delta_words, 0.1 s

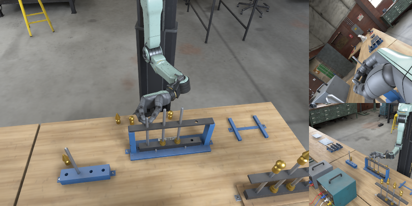R -24 664 556, -17 11 -98, -99 1 17, 7, tips 20 43 149, 31 69 150, 8 69 150, -14 51 67. Camera 881, 1 72 70, 100 -1 0

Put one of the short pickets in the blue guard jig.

R right 0 close 1t500499500i500501500m500501500r500500500
